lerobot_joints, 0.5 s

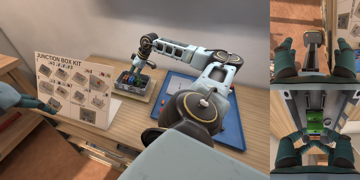R joints 102 107 -102 100 -87 71 72, 391 -560 103, 34 6 -94, -18 98 0, 36, tips 19 -26 130, 19 27 131, -19 4 125, -19 -5 125. L joints 114 6 -89 83 -67 97 -11, 408 -53 266, 0 0 -100, 0 -100 0, 112, tips 19 66 131, 19 -66 131, -19 -66 131, -19 66 131. Torso joints 690. Base. Head -59 45. Camera 94 -72 543, 36 -60 -71, -86 -51 0
{"right_j1.pos": 102.3, "right_j2.pos": 107.4, "right_j3.pos": -101.9, "right_j4.pos": 99.9, "right_j5.pos": -87.3, "right_j6.pos": 71.4, "right_j7.pos": 71.7, "right_grip.pos": 33, "right_thumb_x.pos": 19.0, "right_thumb_y.pos": -25.6, "right_thumb_z.pos": 130.1, "right_index_x.pos": 18.6, "right_index_y.pos": 27.1, "right_index_z.pos": 131.2, "right_middle_x.pos": -18.6, "right_middle_y.pos": 4.4, "right_middle_z.pos": 124.8, "right_ring_x.pos": -18.6, "right_ring_y.pos": -5.2, "right_ring_z.pos": 124.8, "left_j1.pos": 114.1, "left_j2.pos": 6.5, "left_j3.pos": -88.7, "left_j4.pos": 83.3, "left_j5.pos": -66.6, "left_j6.pos": 96.5, "left_j7.pos": -11.5, "left_grip.pos": 100, "left_thumb_x.pos": 18.6, "left_thumb_y.pos": 66.1, "left_thumb_z.pos": 131.0, "left_index_x.pos": 18.6, "left_index_y.pos": -66.1, "left_index_z.pos": 131.1, "left_middle_x.pos": -18.6, "left_middle_y.pos": -66.1, "left_middle_z.pos": 131.0, "left_ring_x.pos": -18.6, "left_ring_y.pos": 66.1, "left_ring_z.pos": 131.0, "t1.pos": 690.1, "forward.pos": 0.0, "left.pos": 0.0, "turn_left.pos": 0.0, "pan.pos": -59.1, "tilt.pos": 45.1}

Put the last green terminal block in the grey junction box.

{"right_j1.pos": 100.1, "right_j2.pos": 106.6, "right_j3.pos": -105.5, "right_j4.pos": 98.2, "right_j5.pos": -86.0, "right_j6.pos": 65.7, "right_j7.pos": 69.5, "right_grip.pos": 20, "right_thumb_x.pos": 18.8, "right_thumb_y.pos": 8.6, "right_thumb_z.pos": 113.7, "right_index_x.pos": 18.6, "right_index_y.pos": -23.5, "right_index_z.pos": 98.7, "right_middle_x.pos": -18.6, "right_middle_y.pos": -21.4, "right_middle_z.pos": 104.5, "right_ring_x.pos": -18.6, "right_ring_y.pos": 21.0, "right_ring_z.pos": 104.7, "left_j1.pos": 114.1, "left_j2.pos": 6.5, "left_j3.pos": -88.7, "left_j4.pos": 83.4, "left_j5.pos": -66.6, "left_j6.pos": 96.5, "left_j7.pos": -11.4, "left_grip.pos": 100, "left_thumb_x.pos": 18.6, "left_thumb_y.pos": 66.1, "left_thumb_z.pos": 131.0, "left_index_x.pos": 18.6, "left_index_y.pos": -66.1, "left_index_z.pos": 131.1, "left_middle_x.pos": -18.6, "left_middle_y.pos": -66.1, "left_middle_z.pos": 131.0, "left_ring_x.pos": -18.6, "left_ring_y.pos": 66.1, "left_ring_z.pos": 131.0, "t1.pos": 690.2, "forward.pos": 0.0, "left.pos": 0.0, "turn_left.pos": 0.0, "pan.pos": -59.0, "tilt.pos": 45.1}
